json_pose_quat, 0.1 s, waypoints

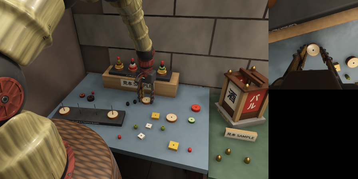R 719 -8 21, 0 0 -100, -15 -99 0, 49. Base. Camera -76 -282 685, 75 32 -58, 36 -93 -5
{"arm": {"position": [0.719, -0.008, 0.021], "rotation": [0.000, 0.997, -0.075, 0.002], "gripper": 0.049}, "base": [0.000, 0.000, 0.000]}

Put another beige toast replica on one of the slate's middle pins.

{"arm": {"rotation": [-0.001, 0.997, -0.075, 0.004], "gripper": 0.046}, "base": [0.001, 0.000, 0.000]}
